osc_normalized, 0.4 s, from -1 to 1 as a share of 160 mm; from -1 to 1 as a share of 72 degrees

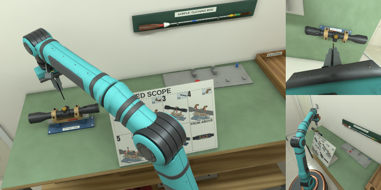R 628 492 1080, -1 0 -100, -39 92 0, 4. Base. Camera -147 204 1757, 70 -6 -72, -15 -99 -7

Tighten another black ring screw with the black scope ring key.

[-0.002, 0.112, -0.008, -0.003, -0.002, 0.662, 0.92, 0.000, 0.000, 0.000]
